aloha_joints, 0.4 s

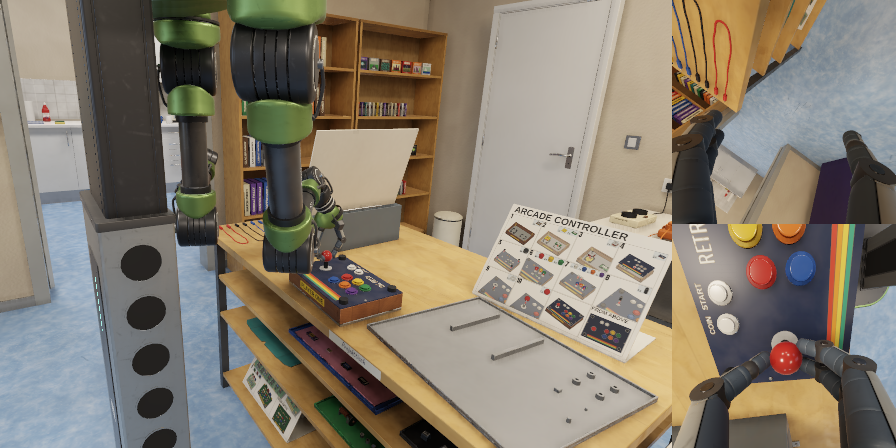R joints -52 16 93 -32 -84 -128, 438 153 903, -1 0 -100, -100 5 1, 25, tips 0 -21 144, 12 21 145, -12 22 146. L joints 69 -9 126 -30 -114 -46, 165 596 941, 16 53 -83, -85 -36 -39, 126, tips 0 75 145, 12 -74 147, -12 -74 147. Torso joints 665. Base. Camera -236 -837 1366, 55 78 -29, 82 -57 4
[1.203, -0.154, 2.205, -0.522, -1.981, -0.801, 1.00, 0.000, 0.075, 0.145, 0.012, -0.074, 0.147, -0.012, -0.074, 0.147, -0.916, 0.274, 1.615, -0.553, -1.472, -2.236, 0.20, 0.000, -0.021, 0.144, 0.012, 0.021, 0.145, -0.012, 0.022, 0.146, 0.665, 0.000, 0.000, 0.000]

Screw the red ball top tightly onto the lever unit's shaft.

[1.202, -0.156, 2.207, -0.522, -1.982, -0.801, 1.00, 0.000, 0.075, 0.145, 0.012, -0.074, 0.147, -0.012, -0.074, 0.147, -0.940, 0.412, 1.413, -0.727, -1.890, -1.586, 0.09, 0.000, -0.003, 0.137, 0.012, 0.007, 0.141, -0.012, 0.005, 0.140, 0.665, 0.000, 0.000, 0.000]
